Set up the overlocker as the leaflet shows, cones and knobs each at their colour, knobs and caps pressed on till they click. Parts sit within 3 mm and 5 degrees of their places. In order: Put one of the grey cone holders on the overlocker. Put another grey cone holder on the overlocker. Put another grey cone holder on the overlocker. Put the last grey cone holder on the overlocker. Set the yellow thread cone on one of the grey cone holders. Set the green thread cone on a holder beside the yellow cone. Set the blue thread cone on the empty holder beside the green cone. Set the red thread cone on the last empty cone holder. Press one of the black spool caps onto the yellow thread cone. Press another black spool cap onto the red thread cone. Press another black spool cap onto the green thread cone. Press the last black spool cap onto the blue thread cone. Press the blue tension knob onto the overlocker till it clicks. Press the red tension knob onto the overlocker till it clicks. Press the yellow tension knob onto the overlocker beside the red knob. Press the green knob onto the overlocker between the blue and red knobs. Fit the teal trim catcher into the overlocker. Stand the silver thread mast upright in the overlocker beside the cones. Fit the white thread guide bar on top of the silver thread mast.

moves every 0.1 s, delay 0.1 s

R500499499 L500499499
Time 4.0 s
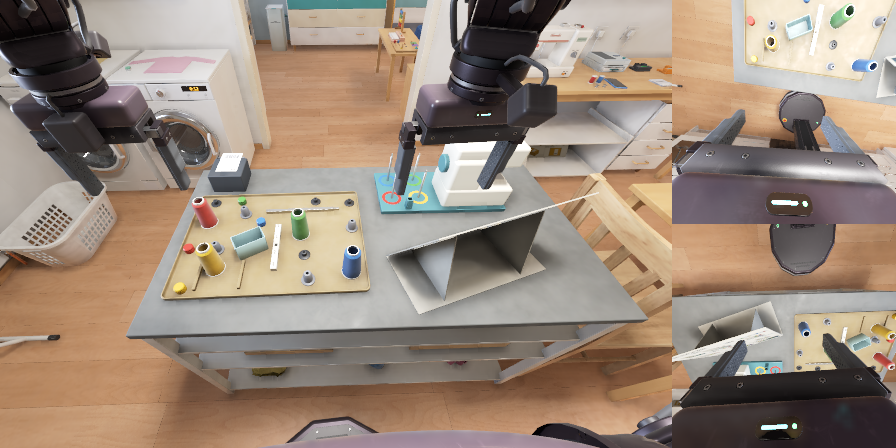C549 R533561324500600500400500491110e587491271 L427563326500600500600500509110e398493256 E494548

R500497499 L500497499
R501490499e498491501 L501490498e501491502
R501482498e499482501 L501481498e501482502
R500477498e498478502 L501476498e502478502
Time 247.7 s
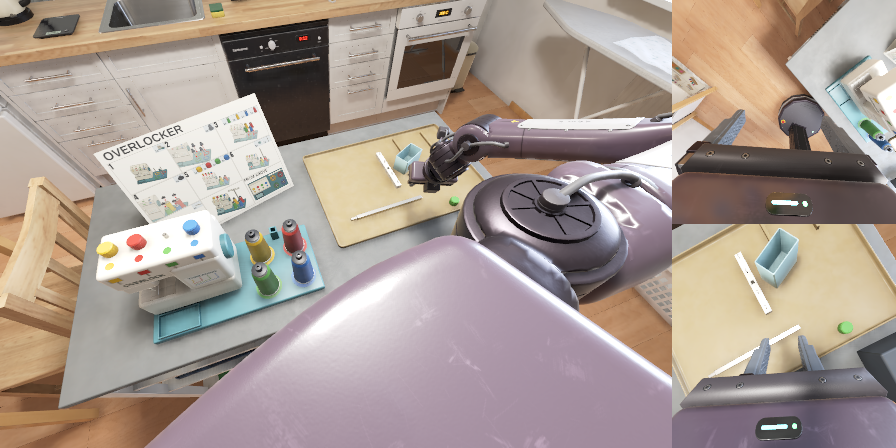C557 R560649383504588547600500490040e603546305 L355581243503600497549501587110e398498185 E456557

R553516505500513500500e502501497
R550516505500513500500e500502500
R546516504500513500500e499503506
R537515503500510499500e497503507
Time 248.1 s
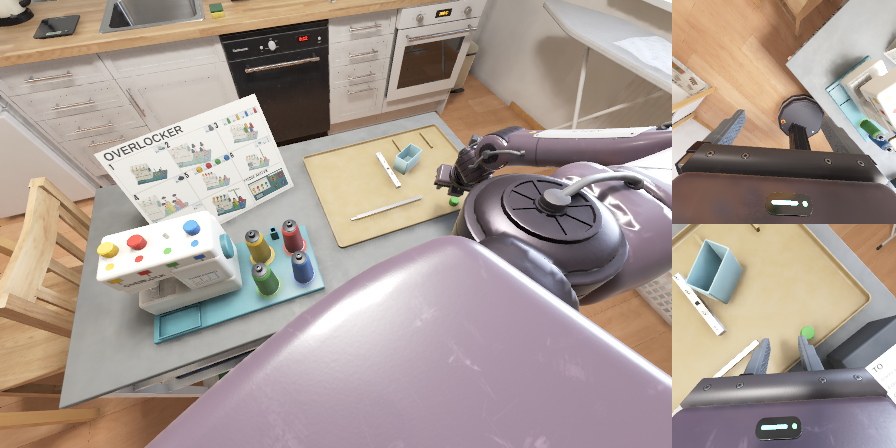C557 R583657385513589544596500470040e603547303 L355581243503600497549501587110e398498185 E456557

R525514501500506499500
R514509501501504500500
hold
hold
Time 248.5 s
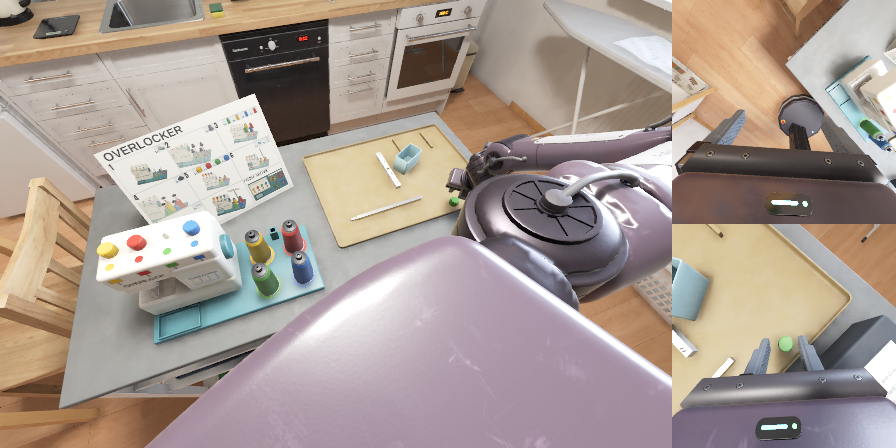C558 R593663386518588543592500462040e602548306 L355581243503600497549501587110e398498185 E456557

hold
hold
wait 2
R498500498
hold
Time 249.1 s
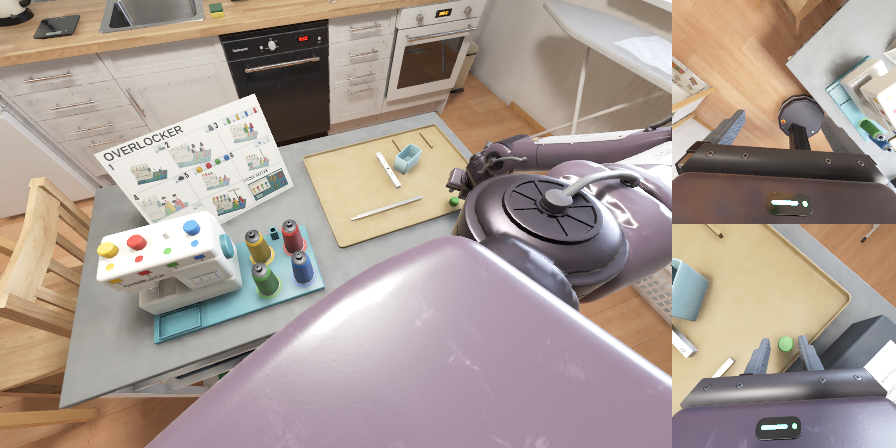C557 R593663386518588543592500462040e602548306 L355581243503600497549501587110e398498185 E456557

R499499498
hold
hold
R501506498
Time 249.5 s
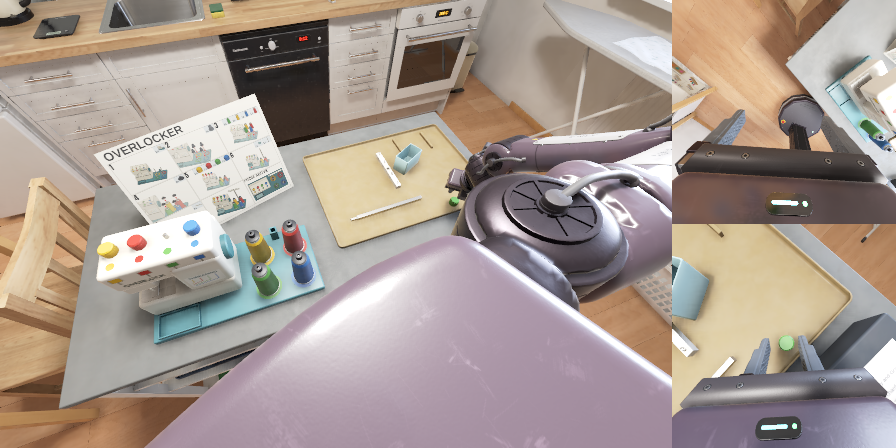C557 R592663386518588543592500462040e602548306 L355581243503600497549501587110e398498185 E456557

R502513497
R501518498
R500520498e489501522
R500516499e488499522
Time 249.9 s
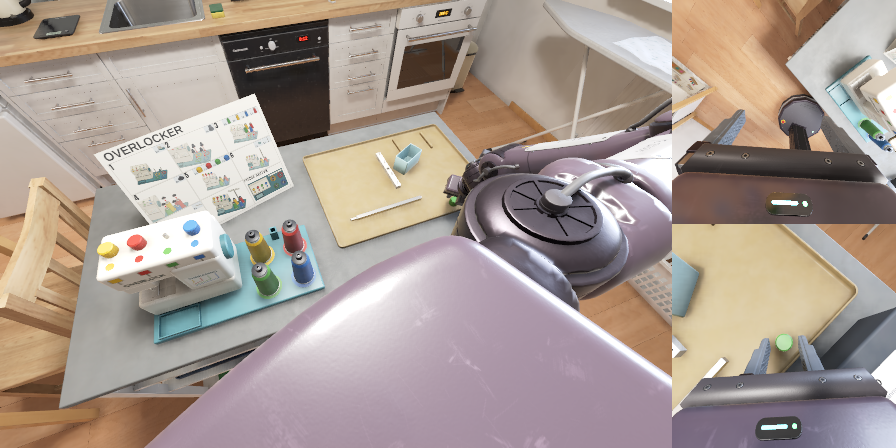C557 R593670386518588543592500462040e600549310 L355581243503600497549501587110e398498185 E456557

R500511498e491500516
R500505498
hold
hold
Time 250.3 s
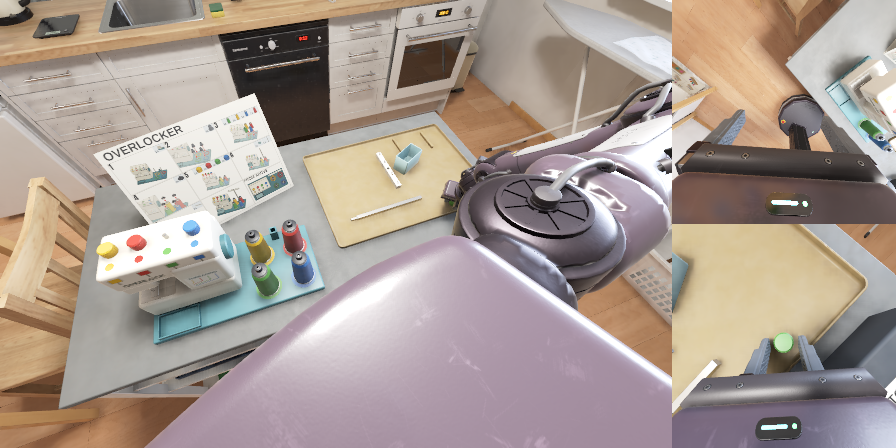C558 R593674385518588543592500462040e597548317 L355581243503600497549501587110e398498185 E456557

R500499499500500500460
hold
hold
hold
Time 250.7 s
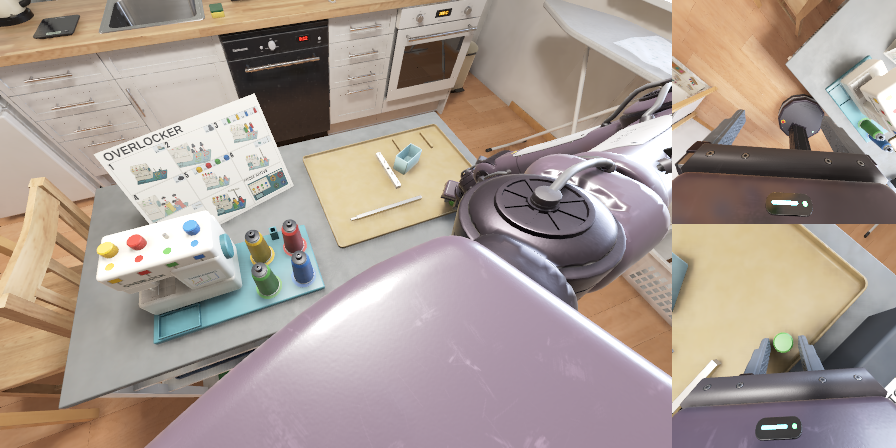C557 R593674385518588543592500462040e597548317 L355581243503600497549501587110e398498185 E456557

hold
hold
hold
hold
R499488498
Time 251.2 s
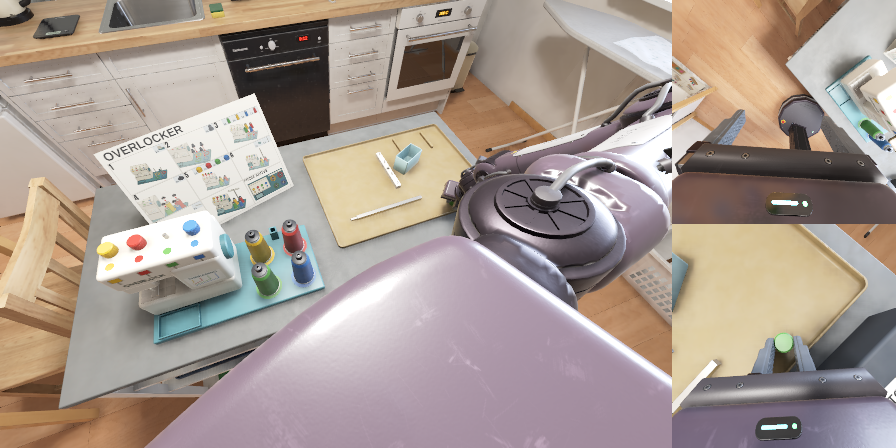C557 R593674385518588543592500462026e597548317 L355581243503600497549501587110e398498185 E456557

R498476498500499500500e507489486
R493463498500497500500
R486456498500495500500
R475457497500492500500
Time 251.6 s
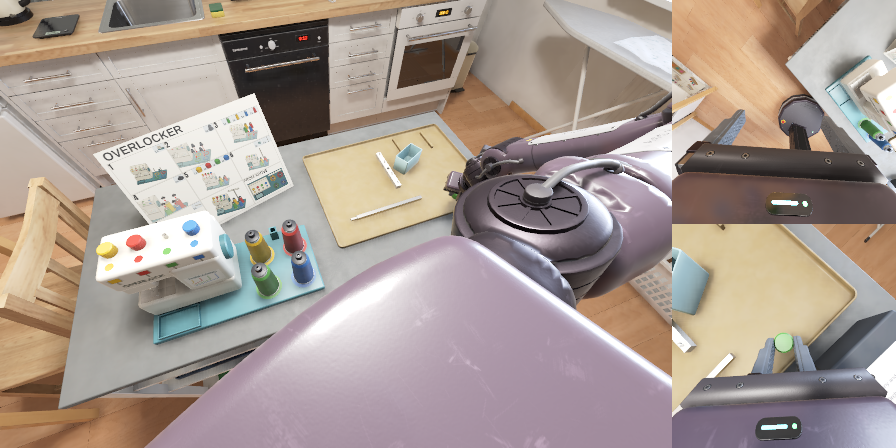C558 R590662385516588544594500465026e600544310 L355581243503600497549501587110e398498185 E456557

R464463496500489500500
R455472496500485500500e503497492
R450481495500483500500e501502498
R448485495500483500500
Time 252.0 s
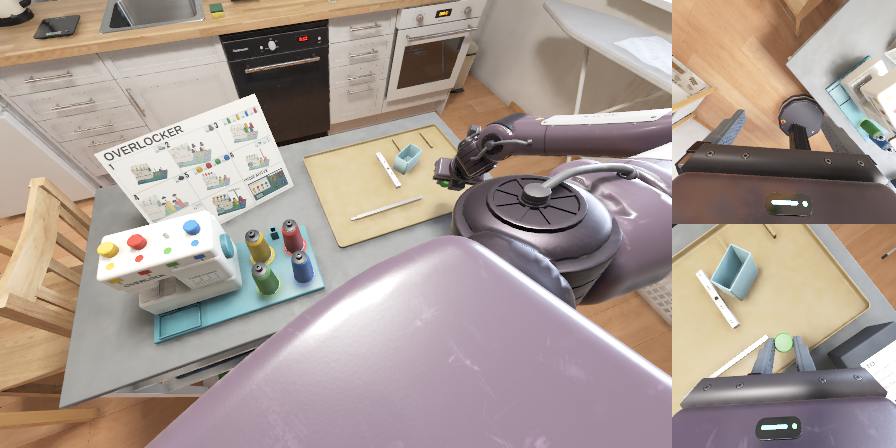C557 R574648384508588546599500483026e603540303 L355581243503600497549501587110e398498186 E456557

R447486494500483500500
R447485494500483500500
R448485493500483500500
R448485493500483501500
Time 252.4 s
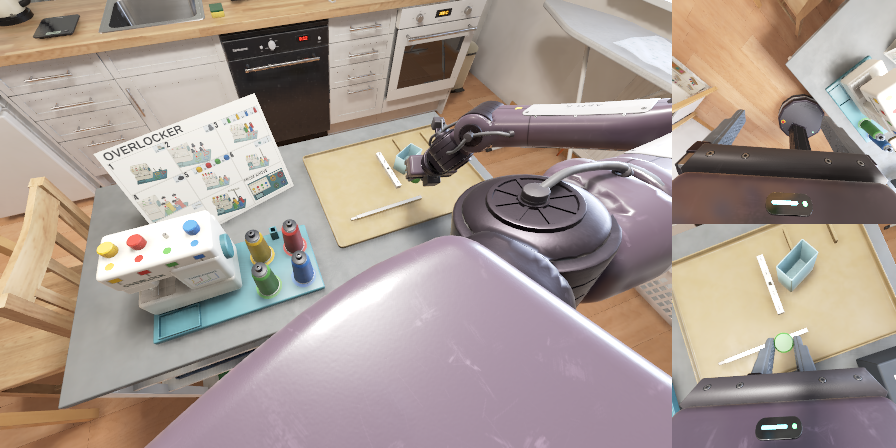C557 R550641382496588547600499510026e602540306 L355581243503600497549501587110e398498185 E456557

R448485492500482501500e493509517
R448485490500482500500e492510517
R449485489500483500500
R449485488500483500500
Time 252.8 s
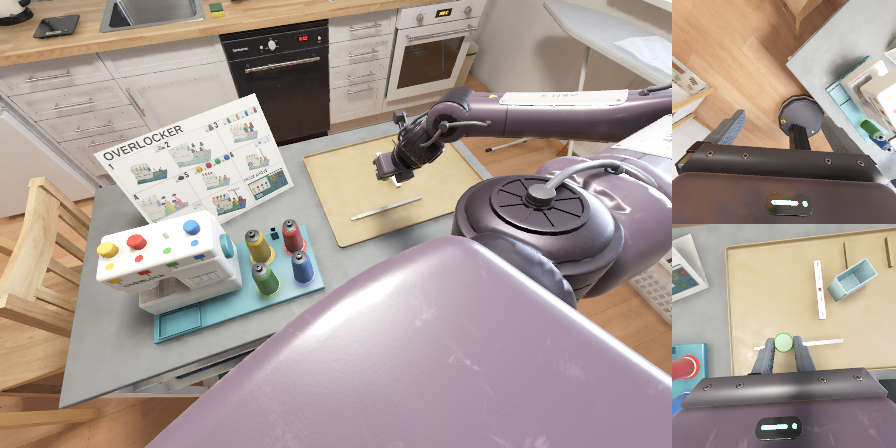C557 R527635379483588544593500536026e599543312 L355581243503600497549501587110e398498185 E456557

R449485487500482500500
R450485486500482501500
R451485484500483501500
R450485483500483500500
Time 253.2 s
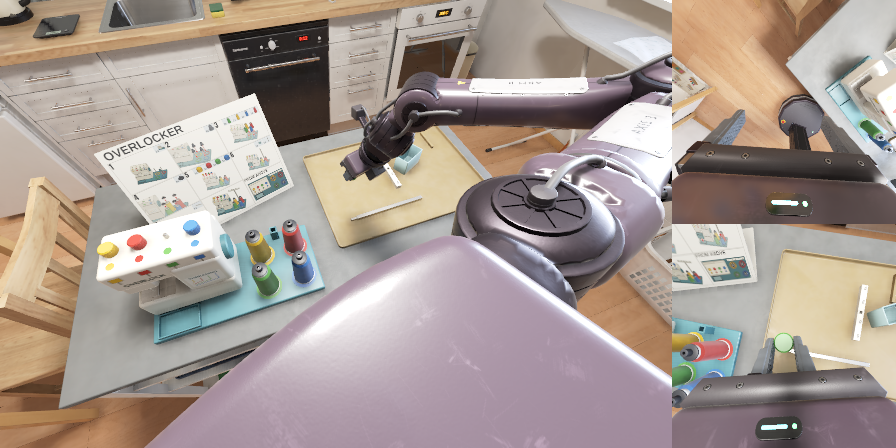C557 R504629373472588537580500560026e593546322 L355581243503600497549501587110e398498185 E456557

R450485482500482500500
R451485480500482500500
R453484478500482500500
R454484477500482500500
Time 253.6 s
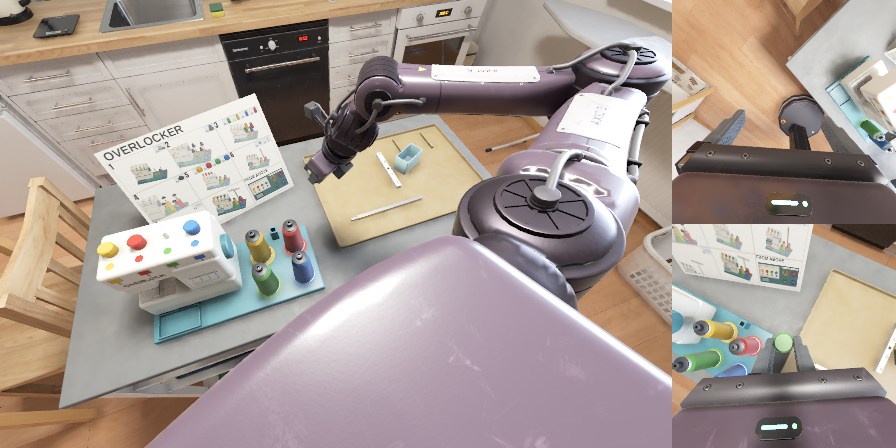C558 R482622365463588528561500580026e582549334 L355581243503600497549501587110e398498185 E456557

R454485476500483501500e464502523
R454485475500483501500
R455484474500482500500
R457486472500483500500
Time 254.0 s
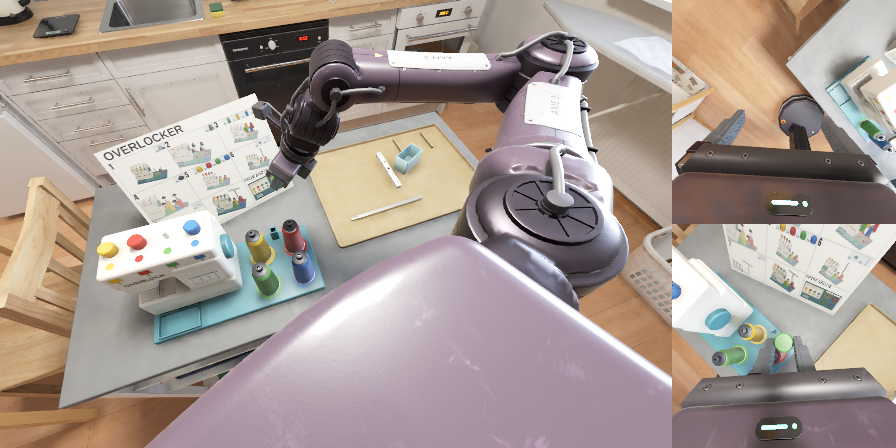C557 R461616355456588517537500593026e568551344 L355581243503600497549501587110e399498185 E456557

R457485470500483500500e456497515
R458485470500483500500e454491512
R458485470500483501500
R458485470500483501500
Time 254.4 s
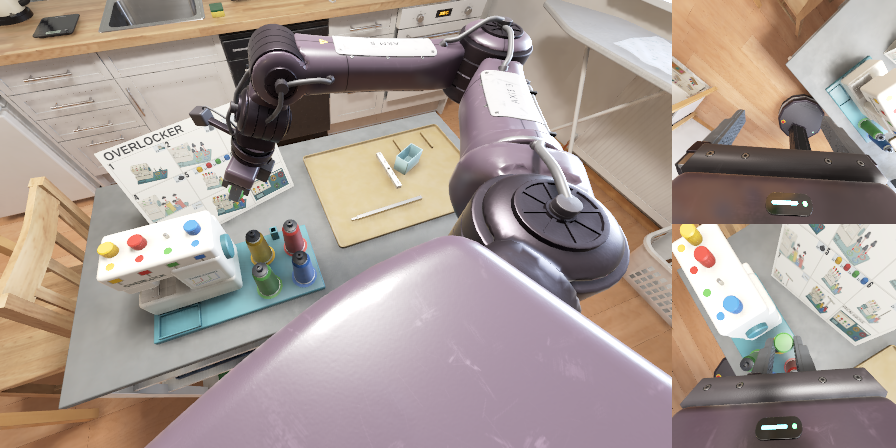C558 R442609342454588505511500599026e549549350 L355581243503600497549501587110e399498185 E456557

R459485470500483500500
R459486470500482500500
R459489470500483501500
R462500472500484501500
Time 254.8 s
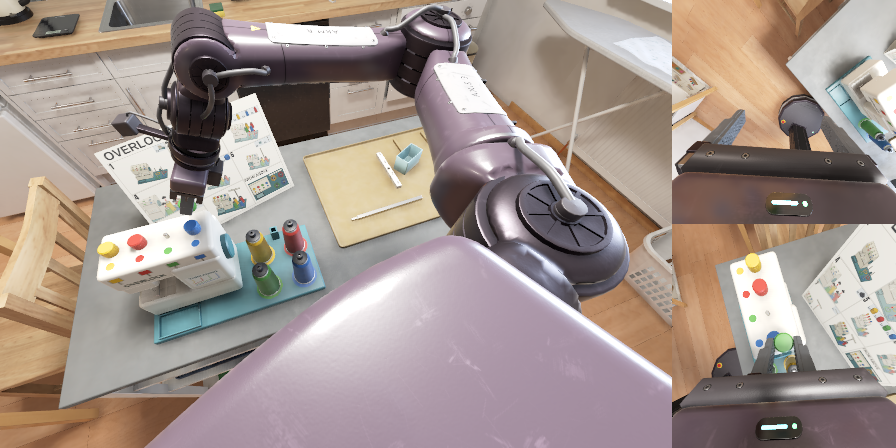C557 R423603329454588492484500599026e529546352 L355581243503600497549501587110e399498185 E456557

R468511476500486501500
R481518485500492501500
R495519495
R502512500
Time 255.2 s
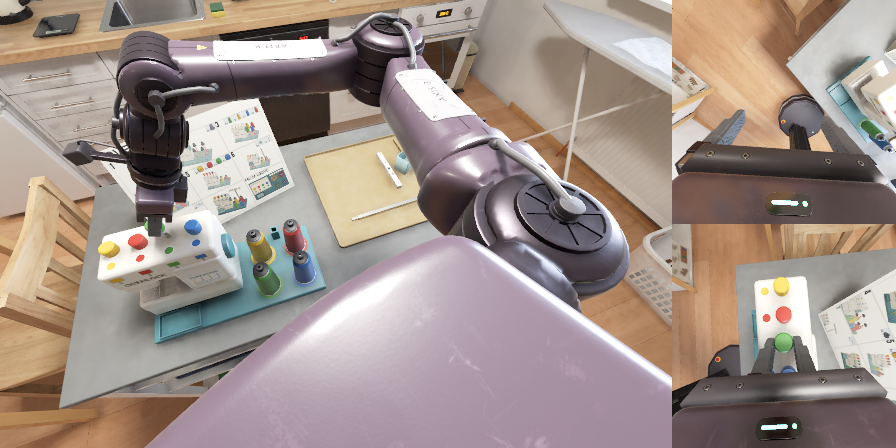C557 R411609321456588485468500595026e514548350 L356581243503600497549501587110e400498185 E456557

R503503501500500500500
hold
hold
hold
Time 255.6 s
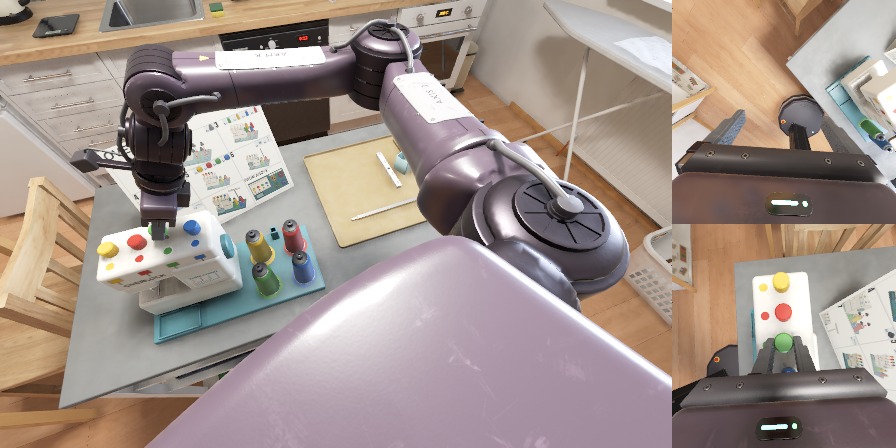C558 R411611321456588485468500595026e513549349 L355581243503600497549501587110e399498184 E456557

hold
R503499501
hold
hold
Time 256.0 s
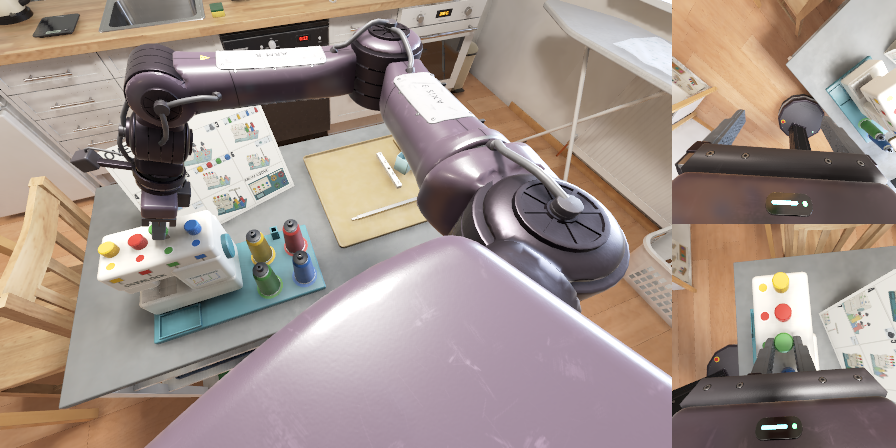C557 R411611321456588485468500595026e514549349 L355581243503600497549501587110e399498185 E456557

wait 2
R502500500
R502502501
R502504501
R503504501
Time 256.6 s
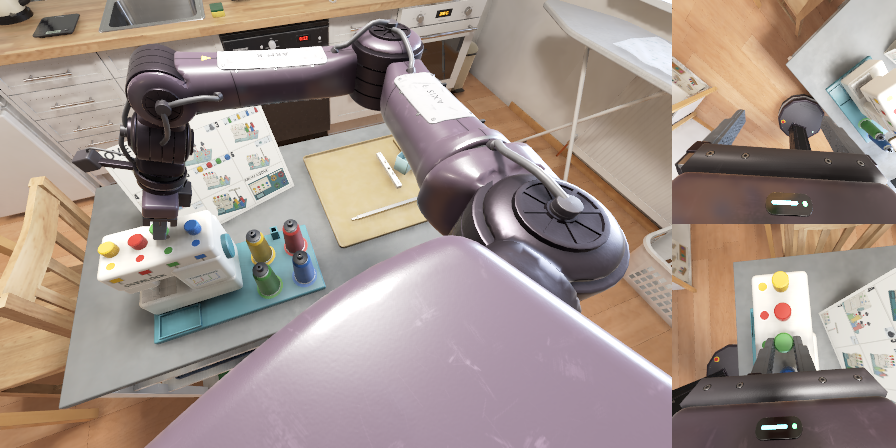C557 R411611321456588485468500595026e514549350 L355581243503600497549501587110e399498185 E456557

R503504501
R502504500
R501504500
R501504500
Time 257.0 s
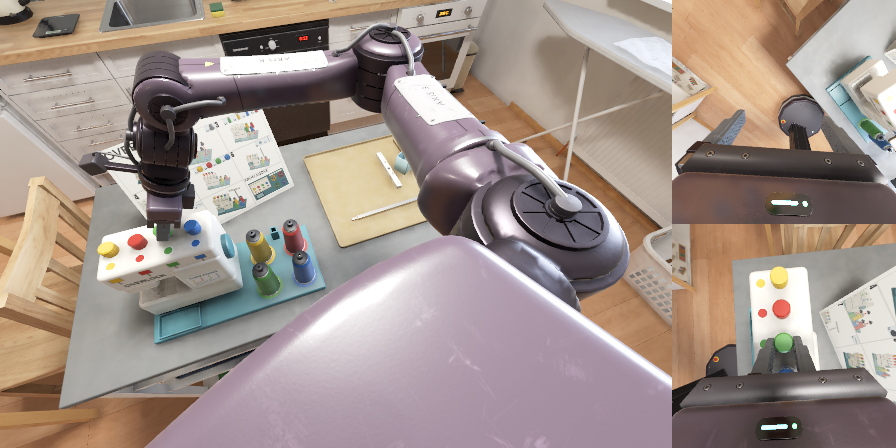C557 R411614322456588485468500595026e514550350 L355581243503600497549501587110e399498184 E456557

R502503500
hold
hold
hold
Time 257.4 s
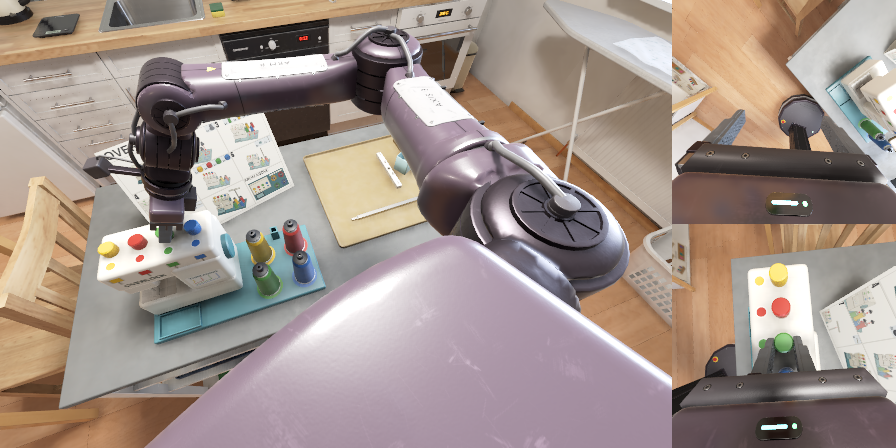C557 R411615322456588485468500595026e514551350 L355581243503600497549501587110e399498184 E456557

R501503499
R501507499
R502509500
R502511500
hold
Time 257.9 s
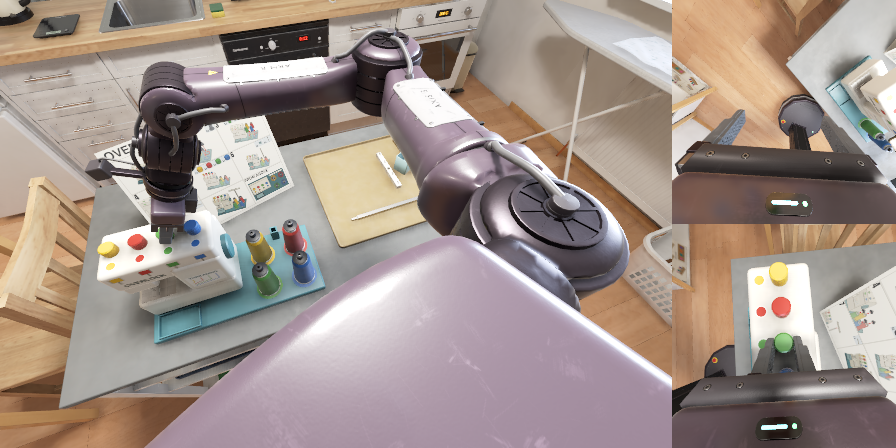C557 R411616322455588485468500595026e514552350 L355581243503600497549501587110e399498185 E456557

hold
R502503500
R502497500
R502496500
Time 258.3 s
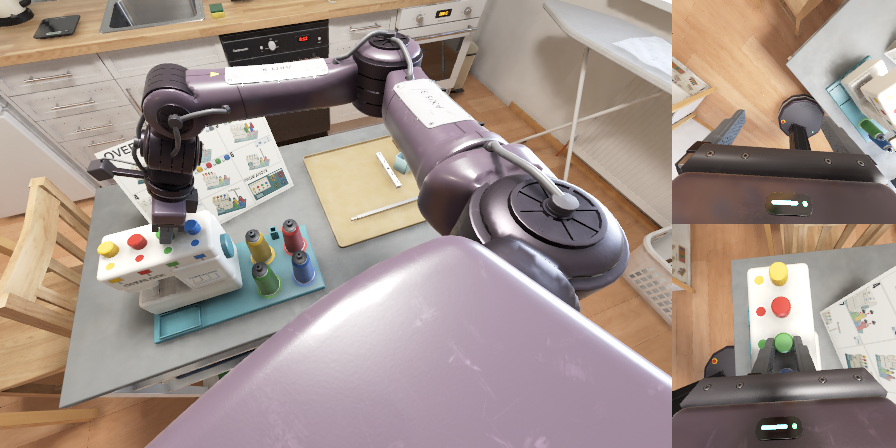C557 R411616322455588485468500595026e514552350 L355581243503600497549501587110e399498185 E456557

hold
hold
hold
hold
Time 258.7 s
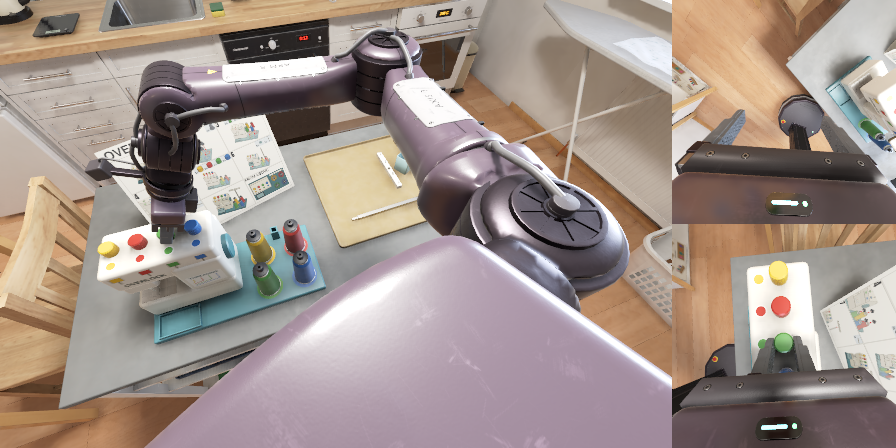C558 R412616322456589485468500595026e514552349 L356581243503600497549501587110e400497184 E456557

R502499500
hold
hold
hold
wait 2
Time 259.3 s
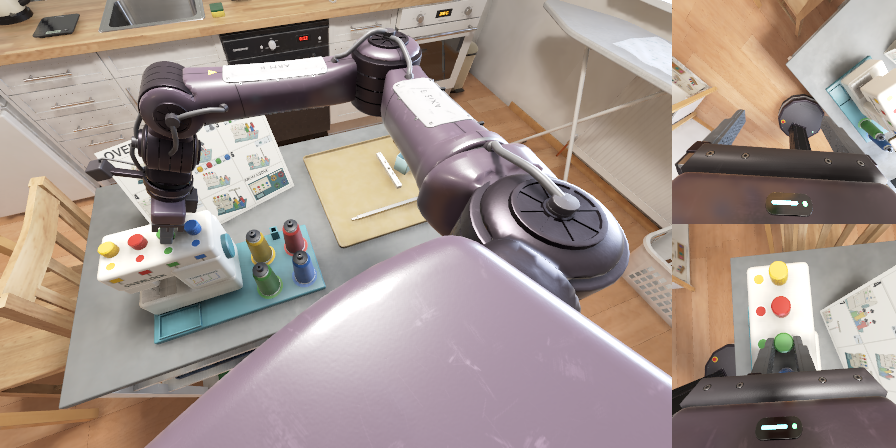C557 R411616322456588485468500595026e514552350 L355581243503600497549501587110e399498184 E456557

hold
hold
R502499500500500500514
hold
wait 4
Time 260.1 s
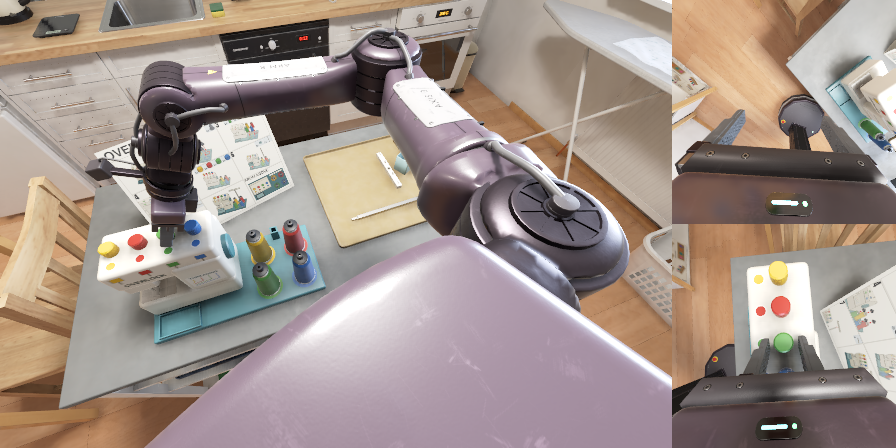C557 R411616322456588485468500595040e514552350 L355581243503600497549501587110e399498185 E456557

hold
R501492499
R501480500
R503467504500501500500
R506460510500504500484
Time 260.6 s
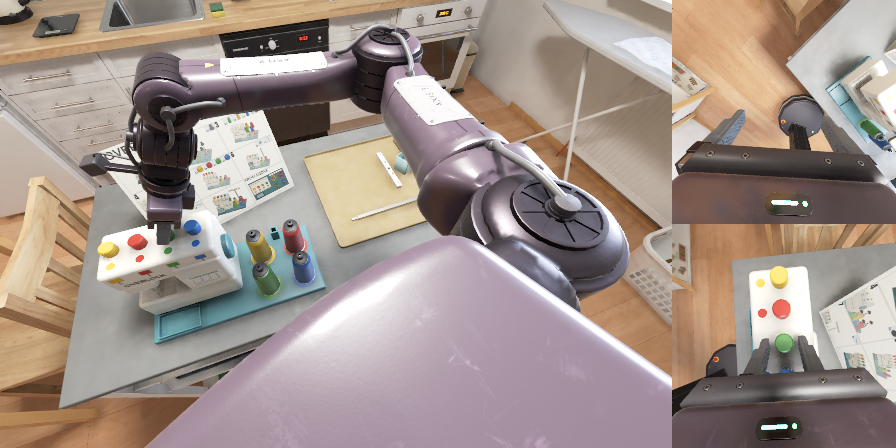C558 R411612322456588485468500595040e514550349 L355581243503600497549501587110e399498184 E456557

R511469522500509501500
R517488537500514500500
R521503545500518500500
R521510548500519501500
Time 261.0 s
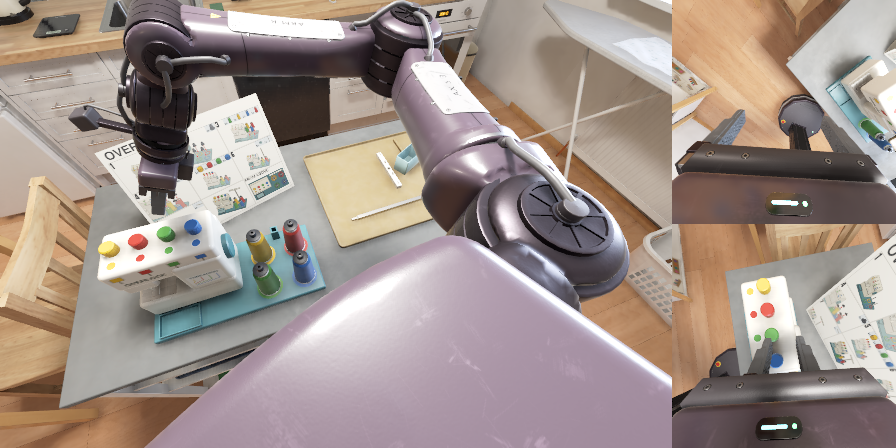C557 R415600332454588491481500598026e520545351 L355581243503600497549501587110e399498185 E456557

R520513547500518500500
R520512546500518500500
R520513545500519500500
R521513545501519500500
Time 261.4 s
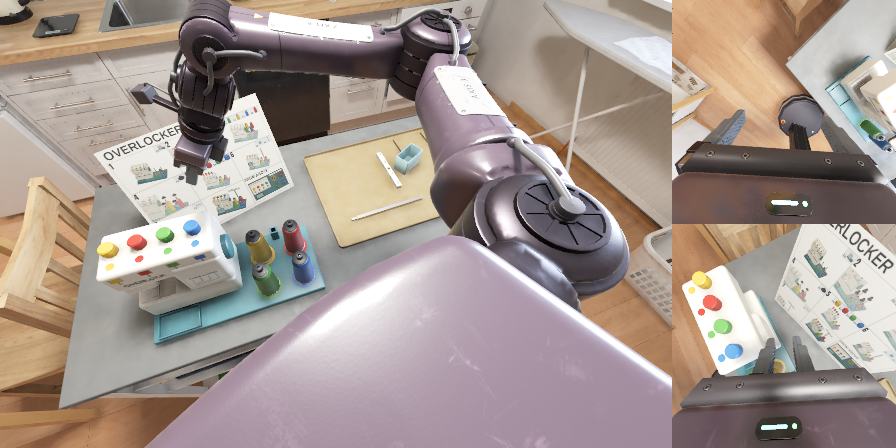C558 R424605352453588504509501600024e530548352 L355581243503600497549501587110e399498184 E456557

R522512545501518500500
R523513544500518501500
R524513542500519501500e513502500
R525512540500519500500
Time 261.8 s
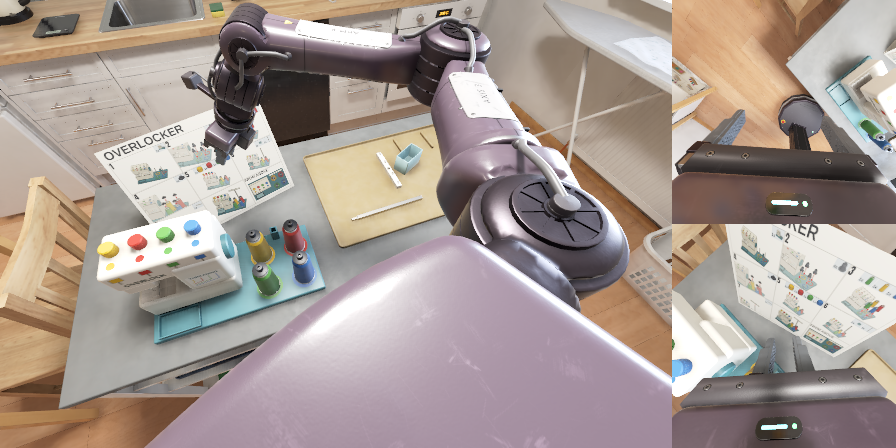C558 R433612373456588517537500593024e538551352 L355581243503600497549501587110e399498184 E456557

R526511539501518500500
R528512537501518500500
R530513535501519500500
R530513534500519500500
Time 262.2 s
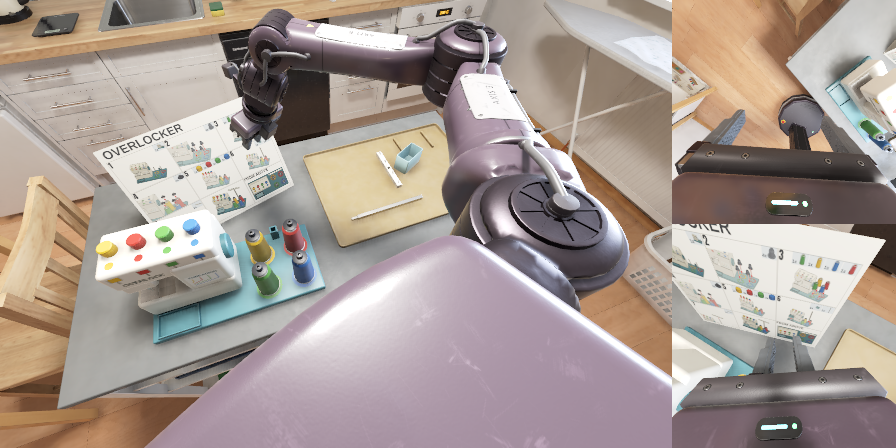C558 R445617390462588529562500579024e543551351 L355580243503600497549501587110e399497184 E456557

R532513532500518500500
R533513530501518500500
R535512528501519500500
R536512526500519501500
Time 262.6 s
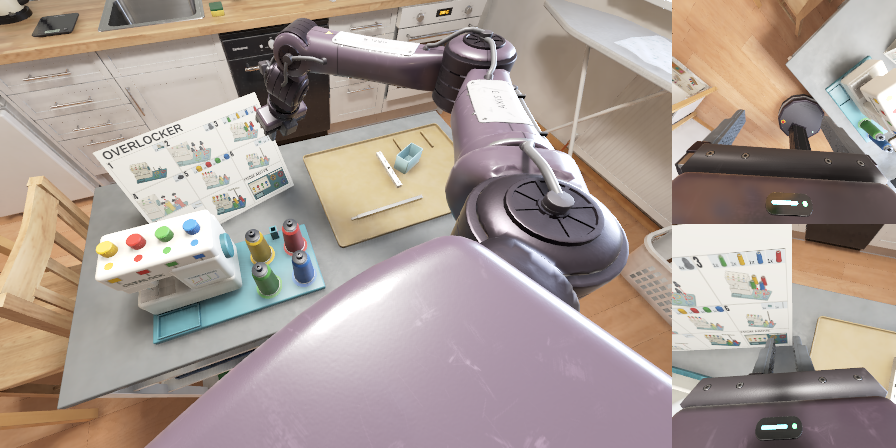C558 R459623405472588539582500558024e547553351 L355580243503600497549501587110e399497184 E456557

R538512524500518500500
R539512522501518500500e505502498
R541512520501518500500e507501498
R542512518501518500500e507502498
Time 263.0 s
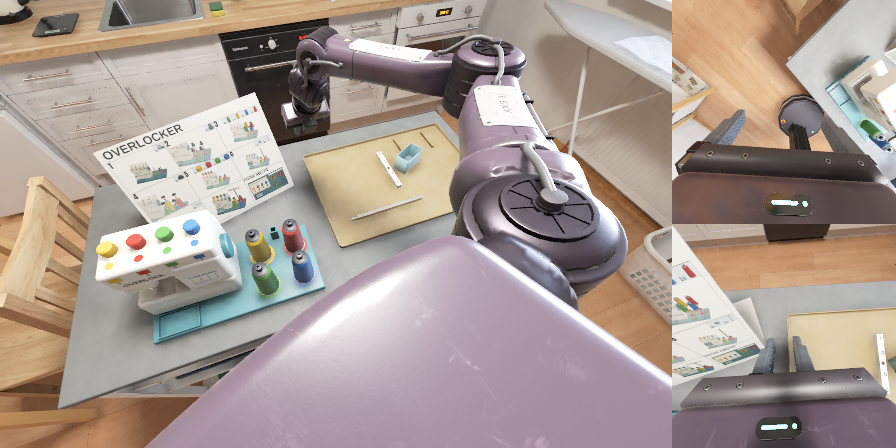C558 R475630416484588546595500532024e551555349 L355581243503600497549501587110e399498184 E456557

R543513515501519500500e506505498
R545512513500519500500e507503498
R547513511500518500500e509503497
R549512509500518500500e509501497
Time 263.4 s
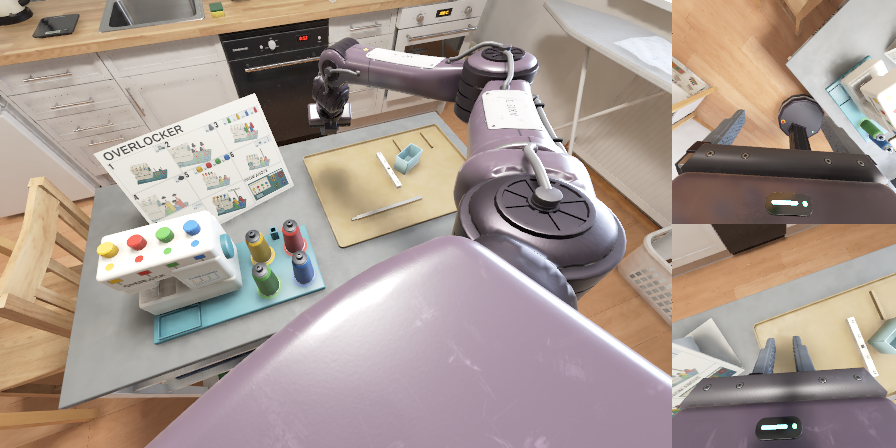C558 R494636424498587549600500504024e556556348 L355581243503600497549501587110e399498184 E456557

R550512507500518500500e508502497
R550512507501519500500
R550512506501519499500
R550512506500518499500
